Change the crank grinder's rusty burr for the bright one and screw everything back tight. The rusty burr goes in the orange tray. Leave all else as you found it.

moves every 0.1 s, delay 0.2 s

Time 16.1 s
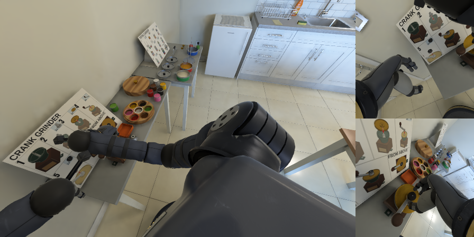C550 R415645334500600500497500600020t515522624i515571625m506543574r490540566l479539560e492622306 L406632276500600500597500476050t515486624i524421625m506420625r490460566l479461560e382571207

Rt500504500i500495500
R500500500t500504500i500494500
Rt500504500i500494500
Rt500504500i500499499
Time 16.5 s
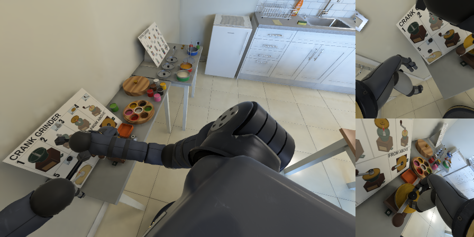C550 R415646334500600500497500600014t515526624i515566626m506543574r490540566l479539560e493622306 L406632276500600500597500476050t515486624i524421625m506420625r490460566l479461560e382571207

Rt500506499i501492498r500500499
R500500499500498500500t502518495i504479493m500500497r500500497l500500498
R500500500500490500500t503529488i505468486
R500500500500479500500t504532487i506466484m500500497r500500497l501500497
R500500500500468500500t504532487i505466484m500500497r500500497
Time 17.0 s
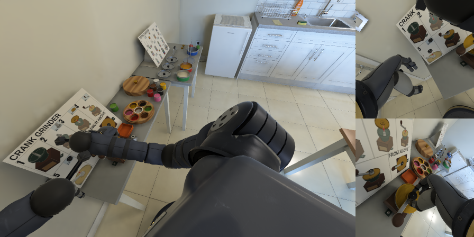C550 R415646334500600500494500600010t515529624i516564626m506543573r490540565l479539559e495623307 L406632276500600500597500476050t515486624i524421625m506420625r490460566l479461560e382571207

R500500500500460500500m500500497r500500497l501500498e532499532
R500500500500456500500t504532486m500500497r500500497l500500498
R500500500499455500500m500500497r500500497l500500498
R500500499499456500500
